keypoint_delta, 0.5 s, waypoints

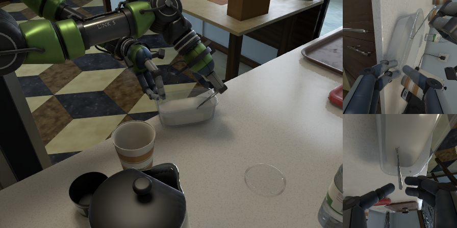R 101 449 664, 42 88 22, -47 0 89, 18, tips 0 -18 129, 12 17 130, -12 17 130. L -44 476 680, 47 55 -69, 31 -84 -45, 5, tips 0 14 145, 12 -13 146, -12 -4 144. Camera 534, -2 63 78, 100 2 0

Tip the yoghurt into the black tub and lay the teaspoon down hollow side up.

R505515504501498504506498497t500500500i500500500m500501500 L500501500499504502503495497t500495498i500503499m500500500
